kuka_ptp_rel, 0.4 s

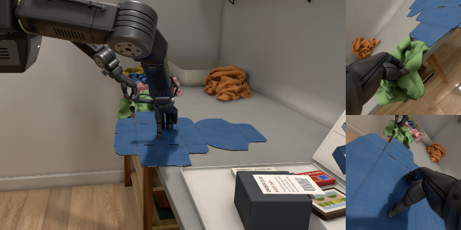R joints 86 21 -122 91 80 -18 6, 493 21 13, 1 3 -100, 35 94 3, 81, tips 13 -11 103, 18 89 104, 3 89 105, -11 90 102, -24 88 86. L joints 73 88 -110 115 40 -27 49, 415 382 24, -1 -1 -100, -99 14 1, 0, tips 22 -46 102, 17 -56 106, 3 -46 105, -11 -44 103, -23 -46 92. Torso joints 726. Base. Camera 289 -1046 390, 21 94 -28, 98 -21 3

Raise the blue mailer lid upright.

R: PTP_REL {A1 -0.85, A2 -0.44, A3 -0.12, A4 -1.31, A5 1.19, A6 0.47, A7 -1.61}
R: GRIP(80.4)
L: PTP_REL {A1 0.24, A2 -0.17, A3 0.29, A4 -0.59, A5 0.51, A6 -0.79, A7 -0.27}
L: GRIP(0.2)
L: SET_thumb({thumb_x 1.0, thumb_y -7.6, thumb_z -5.1})
L: SET_index({index_x 0.0, index_y 4.5, index_z -2.0})
L: SET_middle({middle_x 0.1, middle_y 1.6, middle_z -0.6})
